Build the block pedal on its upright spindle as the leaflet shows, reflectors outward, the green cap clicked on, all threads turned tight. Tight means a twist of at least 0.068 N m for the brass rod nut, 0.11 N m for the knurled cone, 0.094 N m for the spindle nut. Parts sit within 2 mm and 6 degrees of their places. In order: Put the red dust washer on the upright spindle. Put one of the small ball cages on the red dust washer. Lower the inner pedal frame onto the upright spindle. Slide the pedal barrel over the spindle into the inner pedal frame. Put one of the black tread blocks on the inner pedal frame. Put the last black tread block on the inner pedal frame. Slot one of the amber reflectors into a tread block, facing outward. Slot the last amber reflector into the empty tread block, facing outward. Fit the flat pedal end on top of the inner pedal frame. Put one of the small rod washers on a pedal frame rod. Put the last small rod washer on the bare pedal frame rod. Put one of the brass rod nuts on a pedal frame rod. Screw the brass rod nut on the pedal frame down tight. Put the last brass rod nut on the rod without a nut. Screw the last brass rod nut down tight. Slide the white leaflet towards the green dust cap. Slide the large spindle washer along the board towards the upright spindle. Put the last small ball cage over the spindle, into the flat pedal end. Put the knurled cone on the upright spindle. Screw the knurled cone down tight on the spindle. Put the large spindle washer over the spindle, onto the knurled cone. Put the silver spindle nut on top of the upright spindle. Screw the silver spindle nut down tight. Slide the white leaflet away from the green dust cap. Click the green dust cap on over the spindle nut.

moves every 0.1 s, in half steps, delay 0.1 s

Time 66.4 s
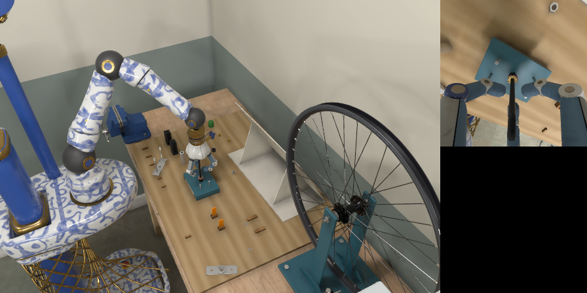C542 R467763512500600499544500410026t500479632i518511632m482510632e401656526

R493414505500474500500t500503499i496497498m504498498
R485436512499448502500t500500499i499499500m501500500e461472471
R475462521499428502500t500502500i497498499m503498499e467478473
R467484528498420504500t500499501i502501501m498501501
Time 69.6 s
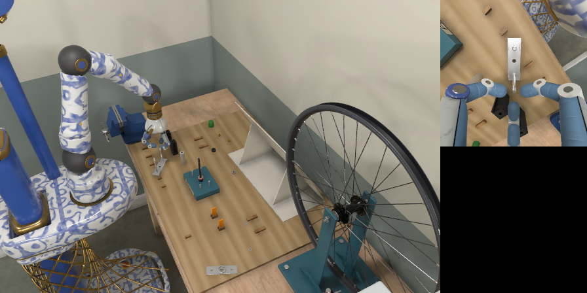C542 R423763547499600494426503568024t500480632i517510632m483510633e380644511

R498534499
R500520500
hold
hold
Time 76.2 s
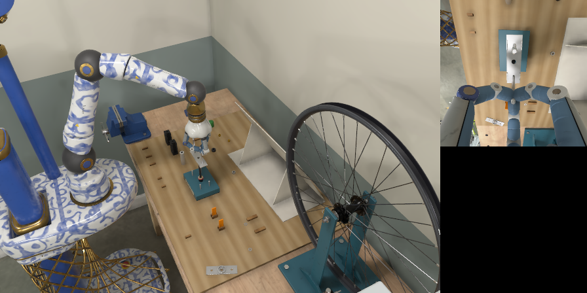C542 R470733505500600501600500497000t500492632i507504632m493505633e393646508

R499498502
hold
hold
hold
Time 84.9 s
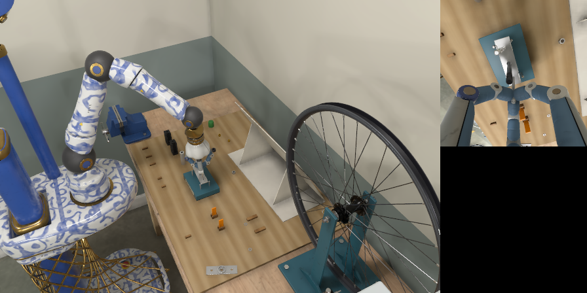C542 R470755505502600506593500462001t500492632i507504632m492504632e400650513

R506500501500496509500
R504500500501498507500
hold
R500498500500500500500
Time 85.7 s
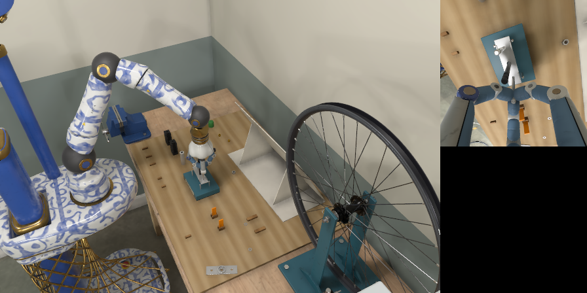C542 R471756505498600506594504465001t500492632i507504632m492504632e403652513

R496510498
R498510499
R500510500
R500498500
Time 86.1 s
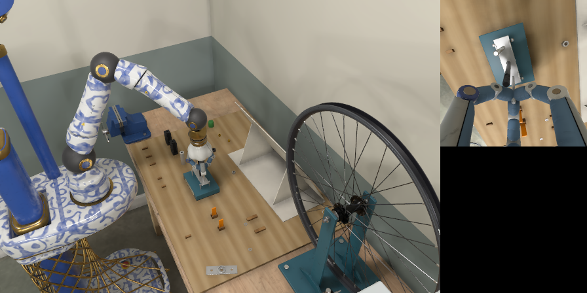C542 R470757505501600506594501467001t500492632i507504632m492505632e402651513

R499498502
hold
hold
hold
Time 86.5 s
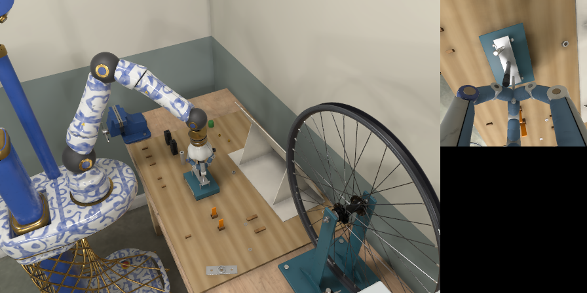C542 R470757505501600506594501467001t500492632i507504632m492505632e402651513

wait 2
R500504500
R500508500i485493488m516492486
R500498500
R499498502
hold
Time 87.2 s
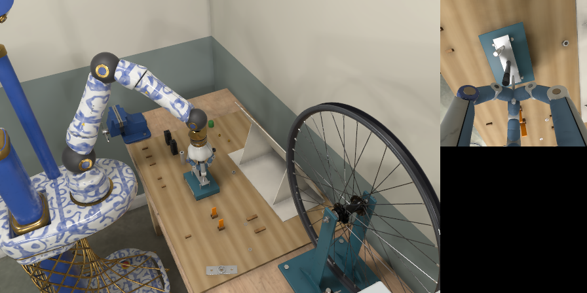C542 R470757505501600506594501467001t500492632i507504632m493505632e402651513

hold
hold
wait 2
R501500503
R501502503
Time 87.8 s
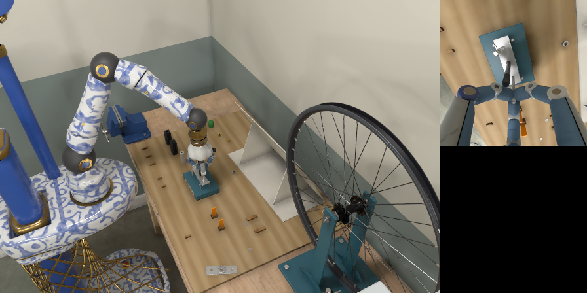C542 R470757505501600506594501467001t500492632i507504632m493505632e402651513

R500504500
hold
hold
R499504502
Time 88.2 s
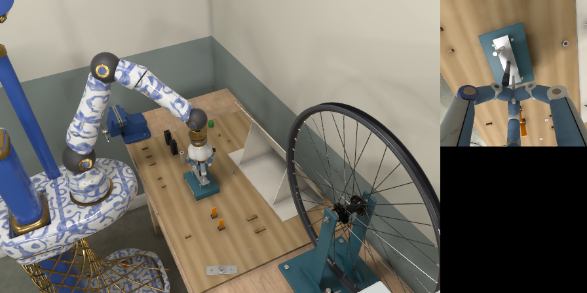C542 R471757505501600506594501467001t500492632i507504632m492505632e402651513

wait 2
R501500503
R502494501
hold
R502496496
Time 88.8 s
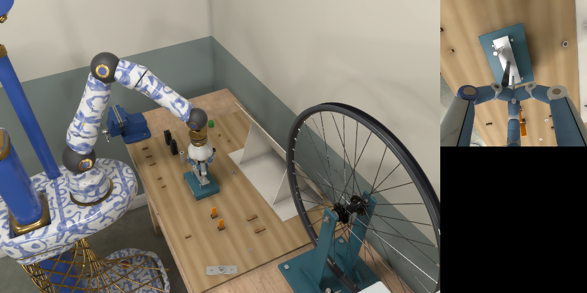C542 R471757505501600506594501467001t500492632i507504632m493505632e402651513

R501500498
R501504498
R500506500
hold
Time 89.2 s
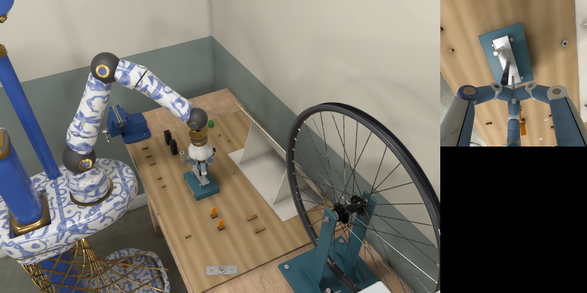C542 R471757505501600506594501467001t500492632i507504632m493505632e402651513

R500502500
R500502500
hold
hold
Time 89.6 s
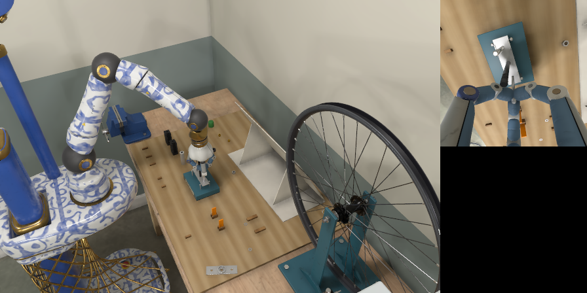C542 R471758505501600506594501467001t500492632i507504632m493505632e403652513

hold
R500500500
R500502500
R498504499
R498506499
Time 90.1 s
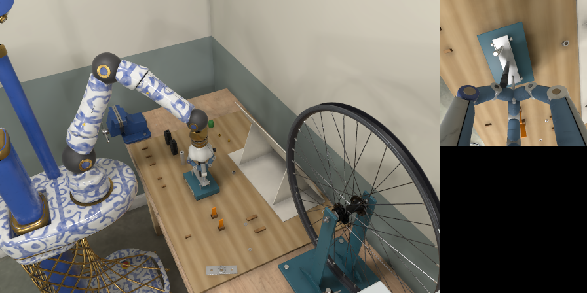C542 R471758505501600506594501467001t500492632i507504632m493505632e403652513

R500498500
hold
hold
hold
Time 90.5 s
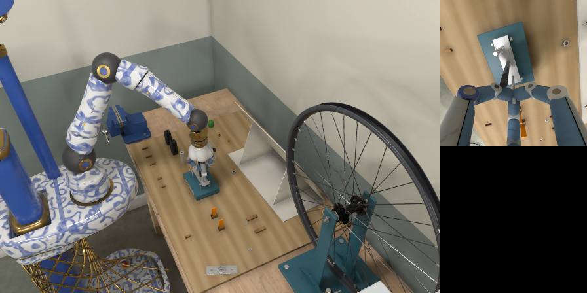C542 R471758505501600506594501467001t500492632i507504632m493505632e403652513

hold
hold
hold
R500500500t500507495i489496492m511494491
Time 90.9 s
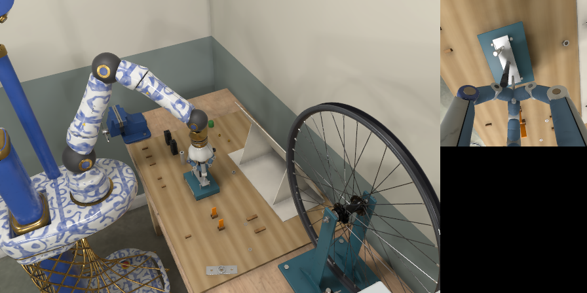C542 R471758505501600506594501467001t500492632i507504632m493505632e403652513

Rt500502499i497499498m503498498
Rt500499500i501500500m499500500
Rt500498500i501501500m499501500
Rt500498500i502501500m498501500
Rt500497500i502501500m498501500
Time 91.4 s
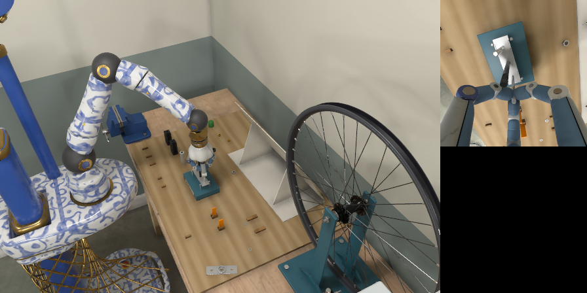C542 R471758505501600506594501467003t500491632i508504633m491505633e403652513

Rt500493500i507504500m494504500
Rt500488500i510506500m490506500
Rt500488501i511506500m490506500
Rt500492500
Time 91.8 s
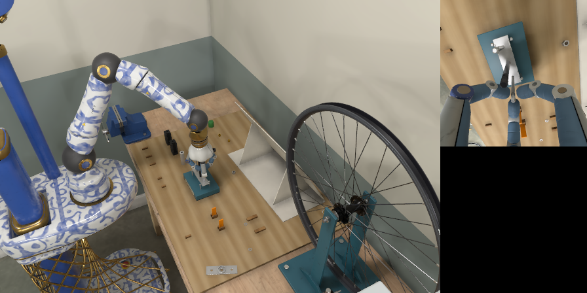C542 R471758505501600506594501467016t500483632i514508633m486509632e403652513

Rm496502500
Rt500499500i501501500
hold
hold
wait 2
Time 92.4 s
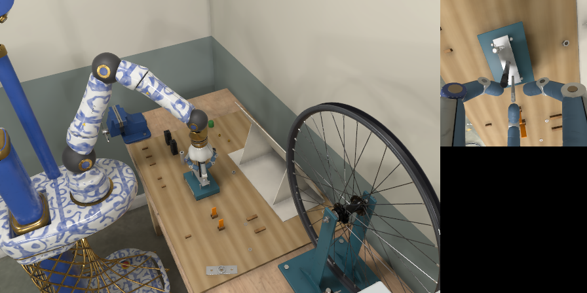C542 R471758505501600506594501467033t500475633i521512633m479513632e403652513

R500494500
R500478500
R496458507500502500500
R486442522498506499500
R473442542497510501500
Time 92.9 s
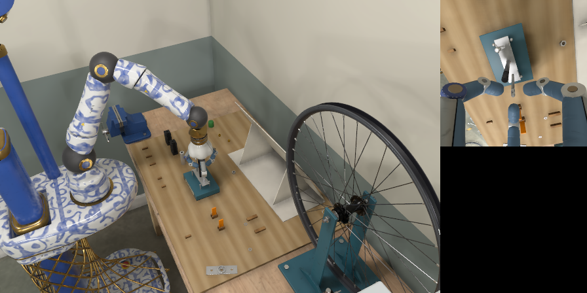C542 R470752506501600506594501466033t500475633i521512633m479513632e398649511

R459468565496512503500
R451496580496512503500
R447510588497512501500
R446512587499512502500
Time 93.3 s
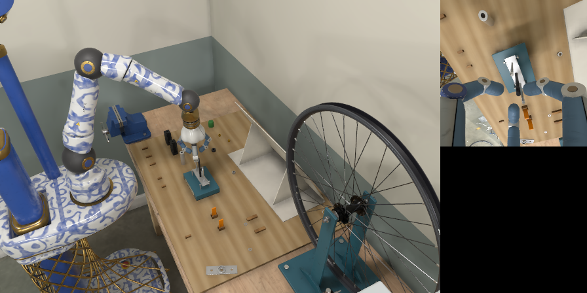C542 R462747520501600503591500458033t500475633i521512633m479513632e388646512

R448512586499512502500
R449518584497512501500
R453532577497510501500
R460548563497510501500
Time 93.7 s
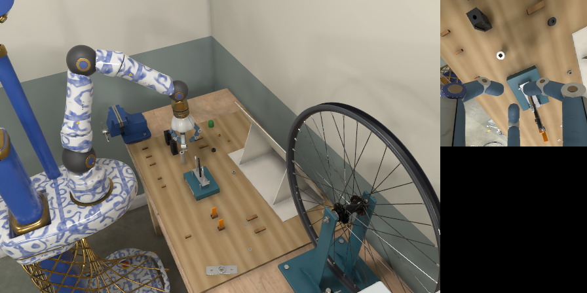C542 R452750536501600501587500451033t500475633i521512633m479513632e384645515

R478560538499510502500e505520550
R489562517499508502500
R498548504500504500500
R501532498
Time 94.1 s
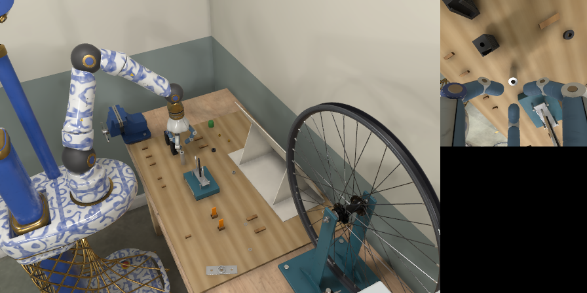C542 R446761545500600499584500445033t500475633i521512633m479513632e385649525

hold
hold
hold
R500500500
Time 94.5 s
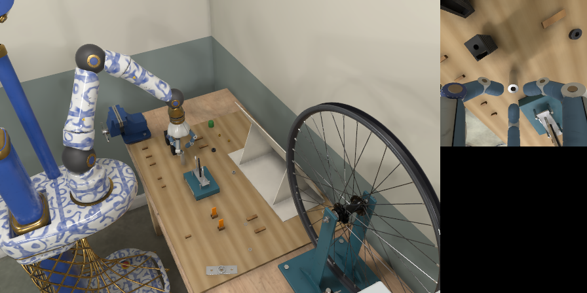C542 R446765545500600500583500445033t500475633i521512633m479513632e386651527

R500506500
R499522497500502500500
R499536497
R499538497
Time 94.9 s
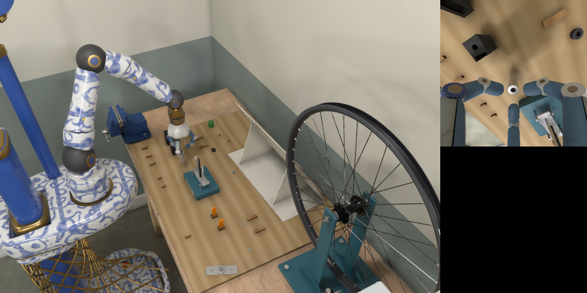C542 R446769545500600500583500444033t500475633i521512633m479513632e388652529

R501530498
R498516499
hold
R500500500
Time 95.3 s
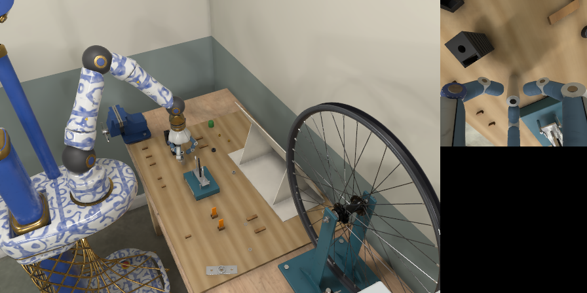C542 R446774545500600500583500444033t500475633i521512633m479513632e390654530

hold
Rt500505500i496498500m503498500
Rt500506500i495498500m504497500
Ri495498500
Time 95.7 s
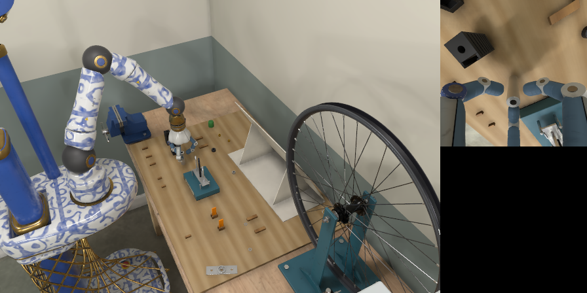C542 R446774545500600500583500444032t500476633i520512633m479512632e390654530

Rt500504500i495497500m504497500
Rt500503500i496497500m504498500
Rt500503500i496497500m504498500
Rt500504500i495497500m504498500
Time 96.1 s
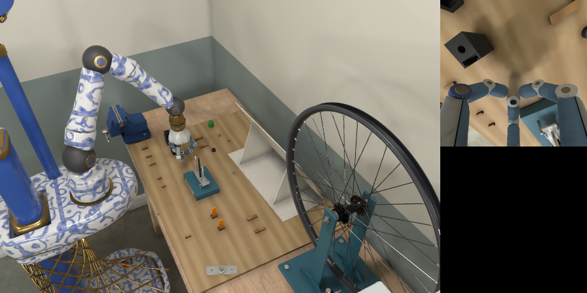C542 R446774545500600500583500444018t500483633i514508633m485509633e390654530

Rt500504500i498499500m504498500
Rt500501498i497498497m503498498
Rt500504496i492496494m507496494
Rt500507494i488493490m511493491
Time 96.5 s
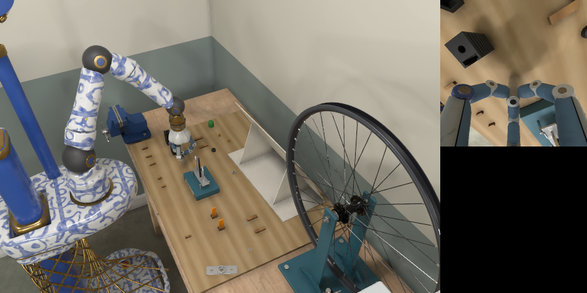C542 R446774545500600500583500444015t500485633i513507634m486508633e390654530

hold
Ri489494492
Ri490494493
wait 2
R500480500
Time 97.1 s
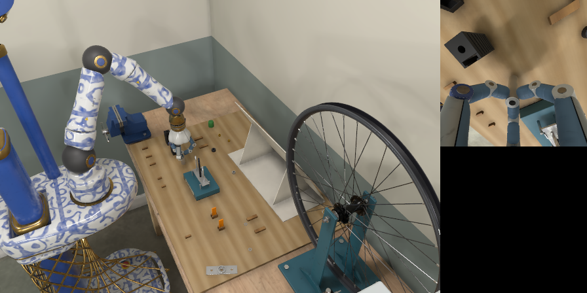C542 R446774545500600500583500444013t500485632i512506632m487507632e390654530

R500458500
R498434499
R500418500
R503406499
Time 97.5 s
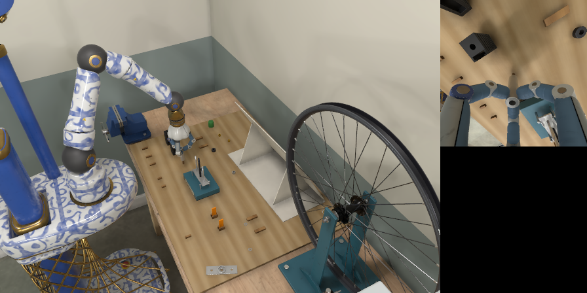C542 R446764545500600500583500444013t500485632i512506632m487507632e385649524

R506404492
R518414469499500502500
R533432445
R543452427
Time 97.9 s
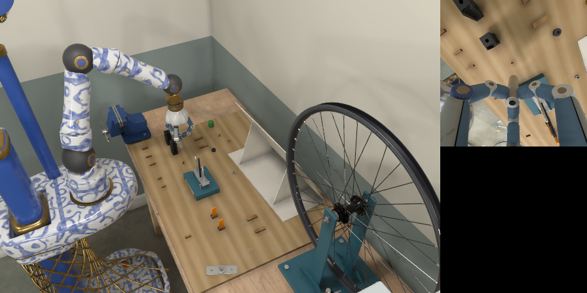C542 R447747542501600500583500444013t500485632i512506632m487507632e381645516

R549466420
R550474418
R549476420
R543478427
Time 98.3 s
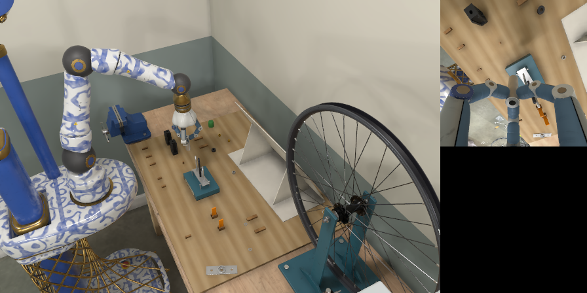C542 R459738523500600500583500444013t500485632i512506632m487507632e385644510

R534482439
R525488457
R519492472
R510496485
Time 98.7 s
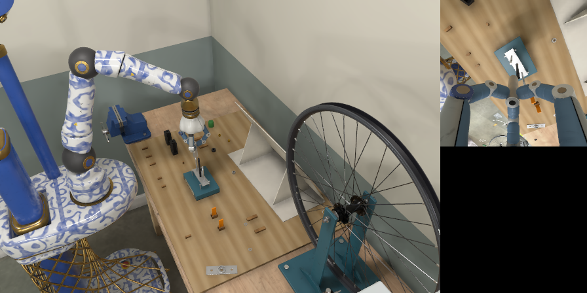C542 R465735512500600500583500444013t500485632i512506632m487507632e389645510

hold
hold
hold
R499500502e500502509
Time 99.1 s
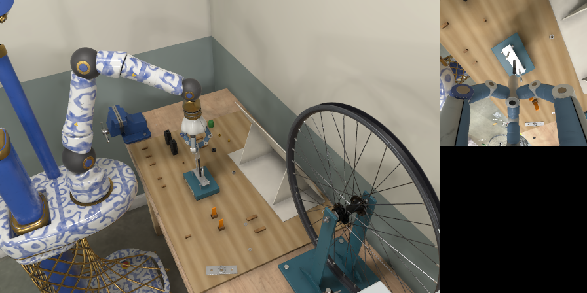C542 R466734511500600500583500444013t500485632i512506632m487507632e389645510

R502502505
R504506509499500502500
R504506509
R503506506
